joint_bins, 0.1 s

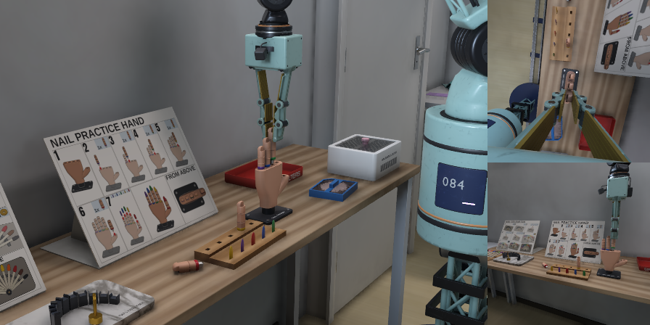R joints 49 27 133 0 20 -49, 384 -405 221, 0 0 -100, 1 -100 0, 17. Torso joints 161. Camera 1794 504 623, -78 -55 -28, -58 82 0

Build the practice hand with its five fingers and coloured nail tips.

128 129 128 128 127 128 0 128
